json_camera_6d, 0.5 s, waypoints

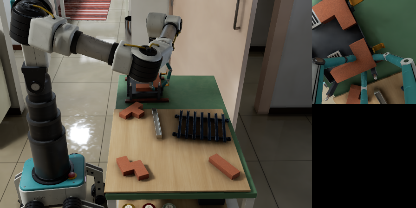R -1 -81 1584, -1 84 55, 61 44 -66, 41, tips 0 -26 198, 25 15 199, -22 13 198. Camera 840, 2 -85 -53
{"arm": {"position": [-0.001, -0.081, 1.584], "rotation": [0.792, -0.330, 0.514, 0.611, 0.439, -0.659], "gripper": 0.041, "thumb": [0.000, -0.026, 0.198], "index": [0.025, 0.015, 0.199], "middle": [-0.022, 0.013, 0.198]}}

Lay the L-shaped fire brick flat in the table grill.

{"arm": {"position": [-0.002, -0.071, 1.592], "rotation": [0.791, -0.330, 0.515, 0.611, 0.440, -0.658], "gripper": 0.026, "thumb": [0.001, -0.004, 0.192], "index": [-0.012, -0.007, 0.183], "middle": [0.008, 0.001, 0.187]}}
